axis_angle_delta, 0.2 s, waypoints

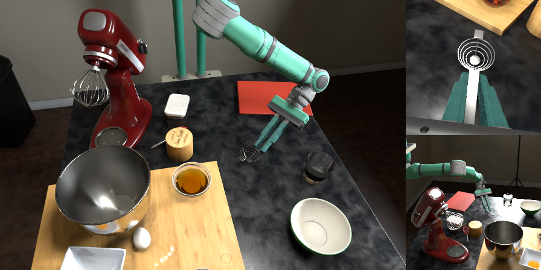R 663 78 23, 41 -68 -61, -86 -52 0, 17. Camera 1202 -225 748, -65 12 -75, 18 98 1

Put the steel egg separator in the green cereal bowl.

position: -0.1 0.0 0.2; rotation: -0.98 -0.21 -0.05 0.5; gripper: 0.9
